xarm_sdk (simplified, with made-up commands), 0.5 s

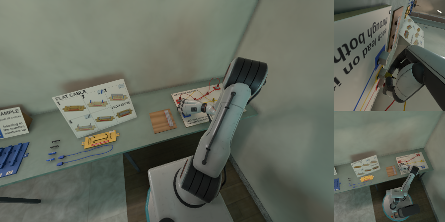R 600 -175 845, 90 1 -44, -3 100 -3, 1, tips 24 51 154, 26 82 157, 9 64 89, -14 62 79, -31 60 72. Base. Camera 12 134 1580, 59 -18 -78, -29 -96 0
arm.set_servo_cartesian([599.9, -174.8, 845.0, -176.4, 63.6, -175.1])
arm.set_gripper_position(6)
arm.move_thumb(23.7, 50.7, 153.7)
arm.move_index(25.6, 82.0, 156.6)
arm.move_middle(9.4, 63.9, 88.5)
arm.move_ring(-14.2, 61.6, 79.2)
arm.move_little(-31.5, 59.6, 71.7)
base.move(0.0, 0.0, 0.0)

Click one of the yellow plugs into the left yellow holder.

arm.set_servo_cartesian([599.2, -173.5, 846.6, -176.3, 63.5, -175.0])
arm.set_gripper_position(32)
arm.move_thumb(24.1, 47.0, 154.0)
arm.move_index(25.5, 84.5, 156.8)
arm.move_middle(9.4, 63.9, 88.7)
arm.move_ring(-15.0, 61.5, 78.4)
arm.move_little(-30.8, 59.4, 70.9)
base.move(0.0, 0.1, 0.0)
